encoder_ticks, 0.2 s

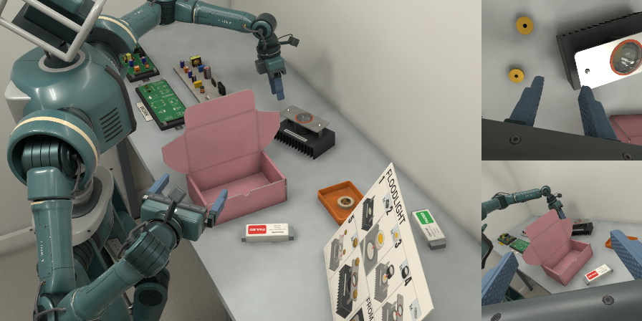R joints 6 46 34 114 -50 90 -36, 349 -296 393, 23 97 -12, 96 -25 -12, 110. L joints 65 75 -73 88 -90 72 33, 469 452 129, 15 -13 -98, 36 -92 18, 42. Torso joints 488. Base. Camera 584 -1323 1267, -11 78 -61, 99 8 -7
2117,2568,2440,3344,1481,3070,1643,110,2788,2898,1212,3044,1019,2867,2423,42,488,0,0,2048

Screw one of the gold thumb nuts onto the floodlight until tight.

2118,2568,2440,3344,1481,3070,1643,110,2757,2913,1193,3039,988,2877,2649,42,488,0,0,2048
